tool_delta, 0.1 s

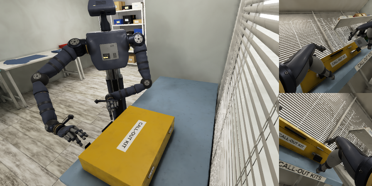R -332 543 512, 72 59 -37, 50 -81 -31, 96, tips 15 -12 123, 24 105 124, 6 106 125, -10 40 66, -21 40 59. L -217 542 720, 23 47 -85, -22 88 42, 96, tips 15 11 124, 24 -104 125, 7 -105 125, -10 -40 66, -21 -39 59. Base. Camera 622, -3 48 88, 100 7 0

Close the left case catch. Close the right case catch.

R501510532500500500500t500500500i500500500m500501500r500500500l501500499 L476502507t500501500i500498500m500498500r500500500l500500500 B500500500
